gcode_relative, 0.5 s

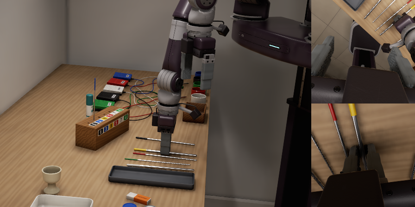R 442 -37 816, 0 0 -100, -55 -83 0, 17. L 446 113 1085, 0 0 -100, 0 -100 0, 94. Camera 1167 1272 1467, -44 -84 -32, -89 44 6

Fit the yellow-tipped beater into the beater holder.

T1 G91 G1 X-0.5 Y-0.3 Z-4.1 A0.0 B0.0 C0.0 S0.0
